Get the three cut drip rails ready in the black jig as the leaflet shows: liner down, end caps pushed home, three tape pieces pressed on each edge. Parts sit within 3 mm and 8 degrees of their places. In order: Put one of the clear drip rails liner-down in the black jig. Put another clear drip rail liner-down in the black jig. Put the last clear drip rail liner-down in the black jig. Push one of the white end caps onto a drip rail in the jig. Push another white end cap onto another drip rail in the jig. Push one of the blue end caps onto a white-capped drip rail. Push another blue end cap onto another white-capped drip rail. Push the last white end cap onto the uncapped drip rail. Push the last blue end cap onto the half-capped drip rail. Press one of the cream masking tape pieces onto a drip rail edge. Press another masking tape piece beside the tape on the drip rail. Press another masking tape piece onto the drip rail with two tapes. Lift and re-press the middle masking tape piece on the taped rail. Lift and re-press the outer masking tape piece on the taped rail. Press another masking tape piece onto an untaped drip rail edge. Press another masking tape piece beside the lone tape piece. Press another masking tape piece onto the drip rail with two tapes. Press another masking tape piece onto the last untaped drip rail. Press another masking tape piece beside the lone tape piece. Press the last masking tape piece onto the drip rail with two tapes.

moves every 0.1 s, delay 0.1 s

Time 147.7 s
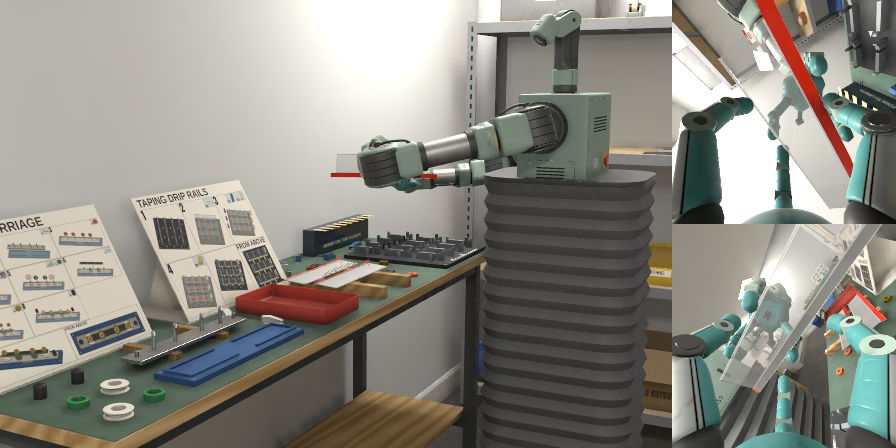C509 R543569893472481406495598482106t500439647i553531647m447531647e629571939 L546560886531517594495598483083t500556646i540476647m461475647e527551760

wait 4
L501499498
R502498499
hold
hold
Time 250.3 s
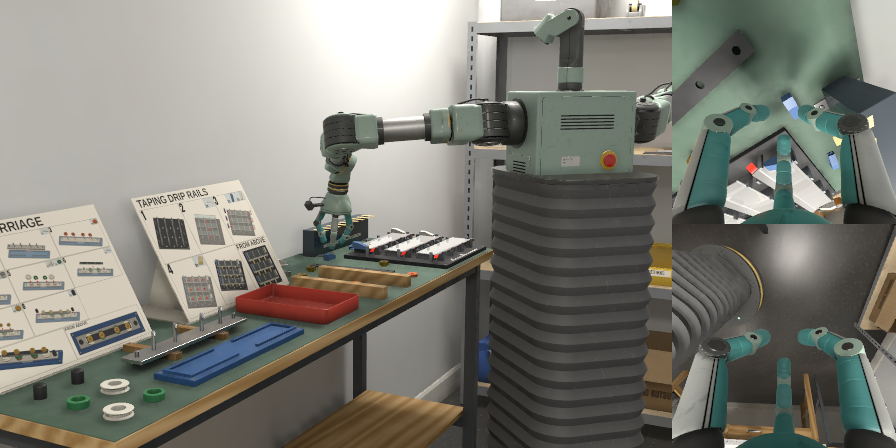C509 R690600929502600494586502551037t500473646i523514647m477513646e752518912 L497618884490598516414483548038t500527646i523486646m476486646e504536808

L497521510
L499521506
L500516501
L501511500
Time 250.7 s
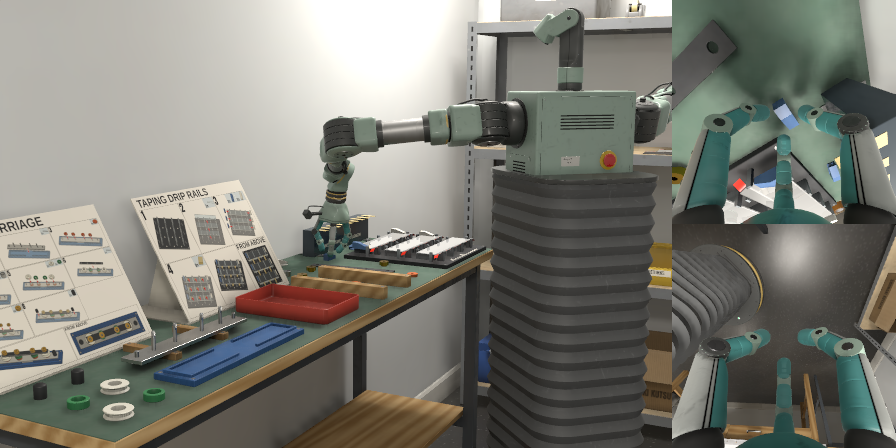C509 R690600929502600494586502551037t500473646i523514647m477513646e752518912 L496626887490598516414483548038t500527646i523486646m476486646e504538813

hold
L501502499
hold
L501499499t500496500i497502500m503502500
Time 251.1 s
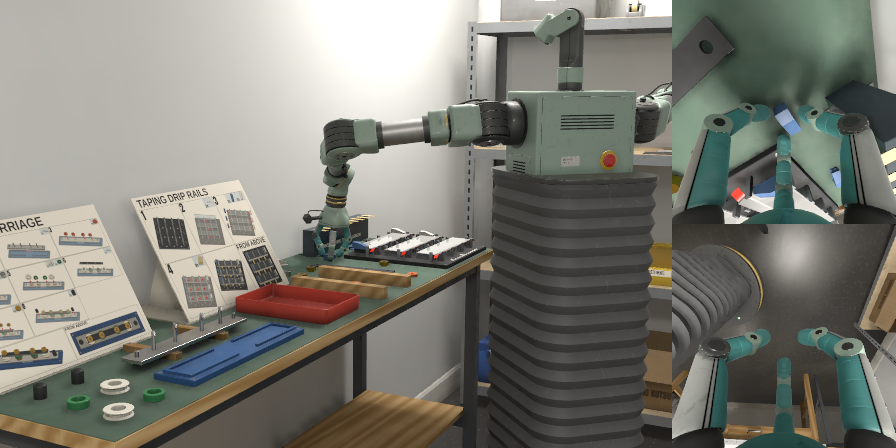C509 R690600929502600494586502551037t500473646i523514647m477513646e752518912 L495628887490598516414483548038t500527646i523486646m476486646e504540814

Lt500489500i491505500m509506500
hold
Lt500498499i497502499m503502499
Lt500496498i494504497m506503497
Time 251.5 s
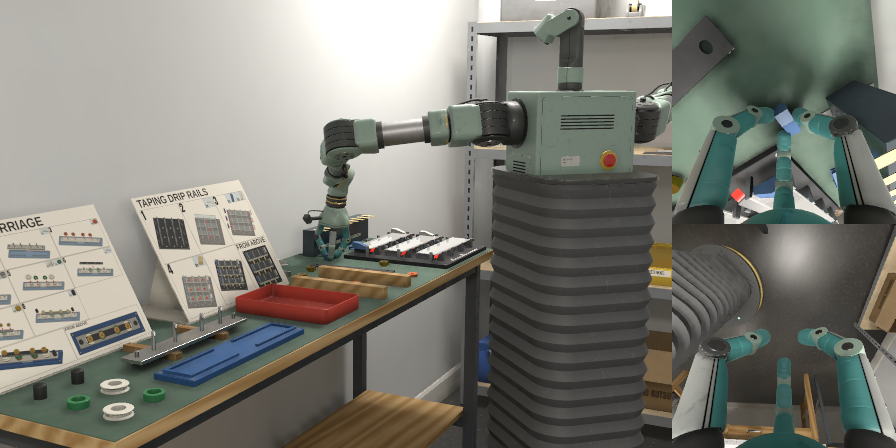C509 R690600929502600494586502551037t500473646i523514647m477513646e752518912 L495628887490598516414483548023t500519647i517490647m483490647e504540814

Lt500495497i494504496m506504496
Lt500493497i494504497m506504497
hold
Li498503499m502504499
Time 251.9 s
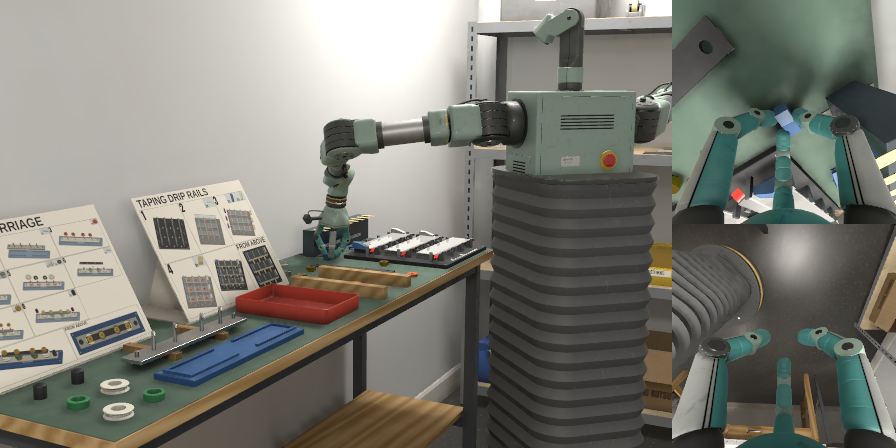C509 R690600929502600494586502551037t500473646i523514647m477513646e752518912 L495628887490598516414483548018t500519646i513491644m486491644e504540814

Lt500494498i498504499
hold
hold
hold
